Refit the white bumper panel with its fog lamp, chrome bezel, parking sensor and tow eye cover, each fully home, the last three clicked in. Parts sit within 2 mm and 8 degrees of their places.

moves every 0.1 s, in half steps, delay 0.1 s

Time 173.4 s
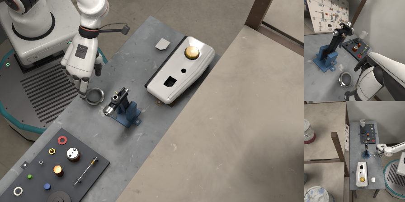C563 R465777408504600497463499407056t521514677i521619679m509562606r486557593l470555584e393662489

R512536478
R510546480
R506544487
R504534493
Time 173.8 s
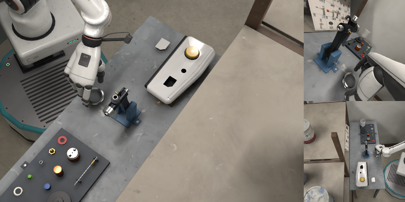C563 R467785404504600497463499407056t521514677i521619679m509562606r486557593l470555584e400662485

R500522497
R499510499
R497510500
Rt500502500
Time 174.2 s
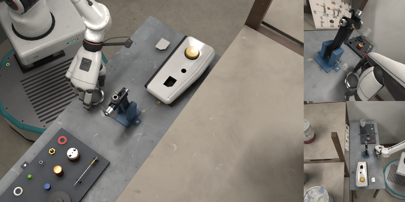C563 R468788403505600498463500407056t521513677i521619678m509562606r486557593l470555584e404662482

R497508503499500501500t501508500i501494500m500500498r500500498l501500499
Rt501514499i501488499m500499495r500500496l501501496
Rt501516499i501485499r500500496
Rt501511499i501491499m500500495r500500496l501501496
Rt500508500i500496500m500500495r500500496l501501497
